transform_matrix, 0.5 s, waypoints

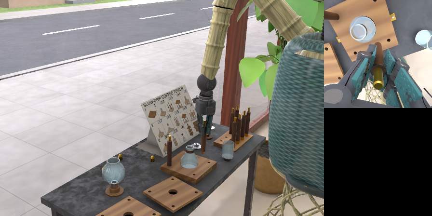R 524 -116 215, 0 -1 -100, -67 -74 1, 18. Base. Camera -118 1305 919, 49 -79 -36, -85 -53 1
matrix: 0.745 -0.667 -0.004 0.524 -0.667 -0.745 -0.007 -0.116 0.002 0.008 -1.000 0.215; gripper: 0.018
base: 0.000 0.000 0.000

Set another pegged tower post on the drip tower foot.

matrix: 0.825 -0.564 -0.004 0.518 -0.564 -0.825 -0.005 -0.019 -0.001 0.006 -1.000 0.201; gripper: 0.000
